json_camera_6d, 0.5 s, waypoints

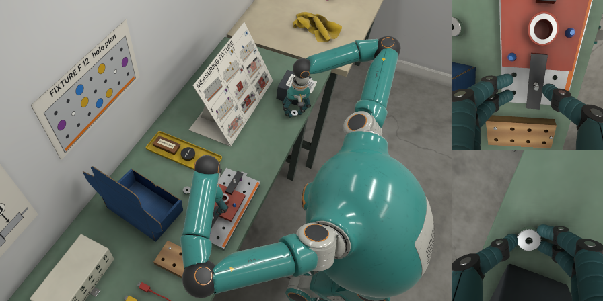R 286 -160 1703, 1 61 79, -100 6 -3, 23, tips 0 -20 146, 12 20 146, -12 20 147. L -53 190 1340, 0 60 80, 90 35 -26, 36, tips 0 27 145, 12 -26 147, -12 -25 147. Base. Camera 1272, -1 -61 -79
{"right": {"position": [0.286, -0.160, 1.703], "rotation": [0.061, 0.788, -0.613, -0.998, 0.056, -0.027], "gripper": 0.023, "thumb": [0.000, -0.020, 0.146], "index": [0.012, 0.020, 0.146], "middle": [-0.012, 0.020, 0.147]}, "left": {"position": [-0.053, 0.190, 1.340], "rotation": [0.438, -0.717, 0.543, 0.899, 0.348, -0.265], "gripper": 0.036, "thumb": [0.000, 0.027, 0.145], "index": [0.012, -0.026, 0.147], "middle": [-0.012, -0.025, 0.147]}, "base": [0.000, 0.000, 0.000]}

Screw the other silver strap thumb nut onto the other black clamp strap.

{"right": {"position": [0.284, -0.176, 1.679], "rotation": [0.079, 0.792, -0.605, -0.997, 0.071, -0.037], "gripper": 0.006, "thumb": [0.000, -0.007, 0.141], "index": [0.012, 0.010, 0.143], "middle": [-0.012, 0.010, 0.143]}, "left": {"position": [-0.115, 0.116, 1.392], "rotation": [0.324, -0.748, 0.580, 0.946, 0.256, -0.198], "gripper": 0.037, "thumb": [0.000, 0.028, 0.145], "index": [0.012, -0.027, 0.147], "middle": [-0.012, -0.026, 0.147]}, "base": [0.000, 0.000, 0.000]}
